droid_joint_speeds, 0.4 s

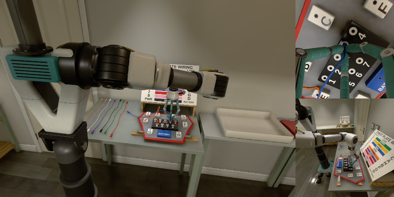R joints 59 63 -78 101 73 -77 -141, 531 -395 930, 0 1 -100, -100 1 0, 6, tips 0 -9 200, 8 4 200, -8 4 201. Torso joints 522. Base. Camera -415 -365 1549, 88 12 -46, 14 -99 2

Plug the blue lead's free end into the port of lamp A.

[0.21, 0.06, 0.15, 0.20, 0.17, -0.33, 0.11, 0.86, 0.000, -0.028, -0.002, 0.025, 0.014, 0.000, -0.022, 0.013, -0.001, 0.000, 0.000, 0.000, 0.000]
